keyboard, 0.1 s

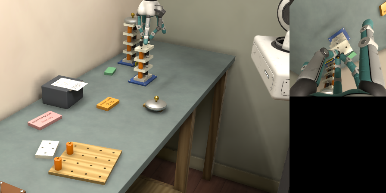R 40 469 1588, 0 100 -1, -91 1 42, 6, tips 0 -11 146, 95 -30 143, 7 9 146, -6 9 146, -96 -31 142. Camera 673, 2 43 90, 100 -5 0

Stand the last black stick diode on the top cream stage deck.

> z7
